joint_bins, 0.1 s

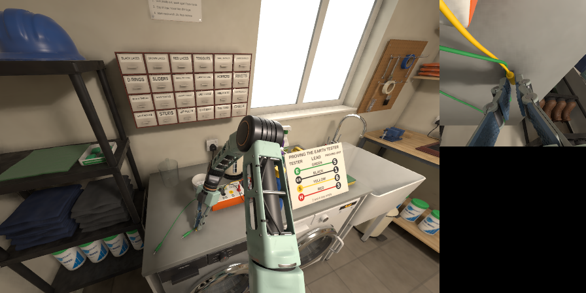R joints 24 47 21 101 8 53 45, 459 48 932, -26 41 -88, -84 -54 0, 11. Torso joints 443. Base. Camera 5 104 1605, 82 -29 -50, -34 -94 0

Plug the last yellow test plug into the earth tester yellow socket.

131 116 130 138 129 125 125 1 128 128 128 128
